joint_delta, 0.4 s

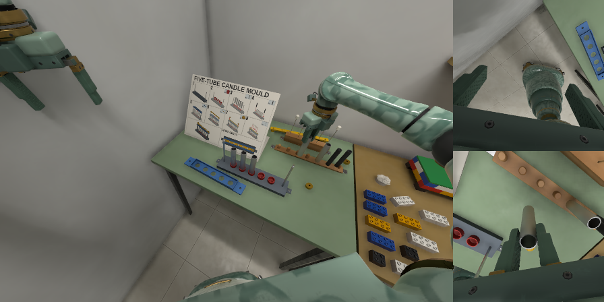R joints 78 61 -72 83 116 -111 50, 509 -431 961, -1 -2 -100, 10 -99 1, 22. L joints 123 41 -97 80 155 -131 87, 523 272 1201, 0 1 -100, 0 -100 -1, 110. Torso joints 344. Base. Camera 141 -16 1379, 66 -14 -74, -21 -98 0

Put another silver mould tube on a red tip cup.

R512466464647505492687491 B500500500
